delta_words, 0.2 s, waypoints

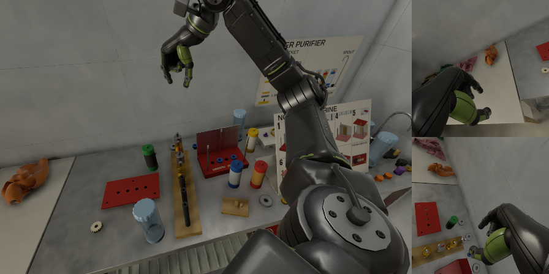R -78 196 475, -3 100 -7, -87 1 50, 24, tips 15 20 124, 15 74 125, 7 43 74, -10 40 66, -21 39 59. L -464 231 22, 0 100 1, 56 1 -83, 19, tips 15 -23 125, 15 -70 125, 6 -43 75, -10 -40 66, -22 -39 59. Base. Head -44 40. Camera 1409, 0 64 77, 100 0 0

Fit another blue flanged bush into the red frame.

R right 10 down 18 away 52 tipnear 1 ccw 2 tipleft 1 close 1t500500500i500500500m500500500r500500499l500500500 L right 0 tipaway 0 close 1t500500500i500500500m500500500r500500500l500500500 B500500500 E501500
